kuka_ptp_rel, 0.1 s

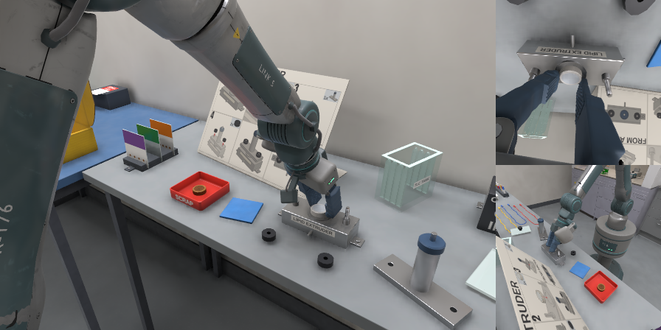R joints 21 24 111 -1 16 13, 605 -227 60, 45 -18 -87, 53 84 10, 33. Torso joints 32. Camera -7 -267 473, 84 26 -47, 28 -96 -4

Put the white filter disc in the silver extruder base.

GRIP(42.9)
